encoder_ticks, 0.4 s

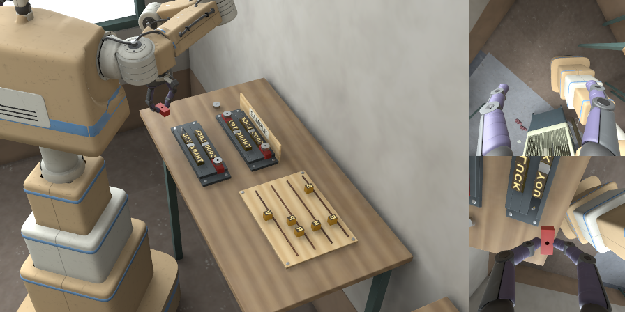R joints 99 28 -113 128 -71 -5 40, 283 -208 107, -1 0 -100, -84 54 0, 17, tips 0 -17 146, 0 17 146. L joints 135 41 -122 117 -74 28 -109, 346 300 275, 0 0 -100, 0 -100 0, 126, tips 0 75 146, 0 -74 147. Torso joints 547. Base. Camera -1051 -837 1239, 70 21 -68, 28 -96 0
3177,2372,766,3507,1243,1989,2503,17,0,-17,146,0,17,146,3590,2512,656,3384,1203,2372,810,126,0,75,146,0,-74,147,547,0,0,2048

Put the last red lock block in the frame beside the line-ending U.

3131,2487,729,3491,1262,1926,2526,2,0,-9,143,0,6,142,3589,2511,656,3384,1203,2372,809,126,0,75,146,0,-74,147,547,0,0,2048
